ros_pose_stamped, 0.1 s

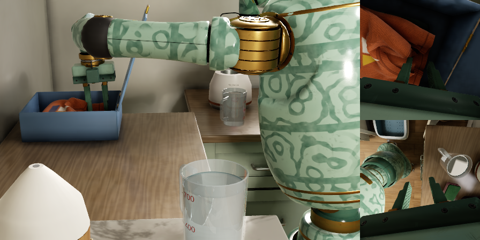R 372 -99 149, 0 0 -100, 91 -42 0, 40. L 598 272 64, -4 -5 -100, -64 -76 6, 33. Base. Camera -543 1049 460, 69 -66 -31, -69 -72 0
right_pose: {position: {x: 0.3724, y: -0.0989, z: 0.1494}, orientation: {x: -0.842, y: -0.540, z: 0.000, w: 0.002}}
right_gripper: {position: 0.0396}
left_pose: {position: {x: 0.5982, y: 0.2720, z: 0.0640}, orientation: {x: 0.939, y: -0.343, z: -0.009, w: 0.029}}
left_gripper: {position: 0.0331}
base: {forward: 0.0000, left: 0.0000, turn_left: 0.000}

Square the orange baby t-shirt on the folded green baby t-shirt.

right_pose: {position: {x: 0.3725, y: -0.0992, z: 0.1493}, orientation: {x: -0.842, y: -0.540, z: 0.000, w: 0.002}}
left_pose: {position: {x: 0.5970, y: 0.2703, z: 0.0652}, orientation: {x: 0.938, y: -0.343, z: -0.013, w: 0.039}}
left_gripper: {position: 0.0356}
